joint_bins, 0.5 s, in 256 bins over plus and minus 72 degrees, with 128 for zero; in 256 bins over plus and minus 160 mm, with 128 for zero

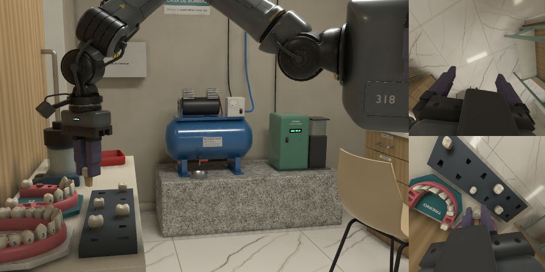R joints -8 130 -30 102 -43 31 -67, 334 -621 115, 0 0 -100, 10 100 0, 21. L joints 158 13 -114 118 -48 55 -158, 321 12 320, 0 0 -100, 0 -100 0, 94. Torso joints 547. Base. Camera 1015 -55 333, -90 -40 -17, -41 91 0

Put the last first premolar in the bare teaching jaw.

142 113 126 115 104 124 213 30 128 128 128 128 128 128 128 255 128 128 128 128
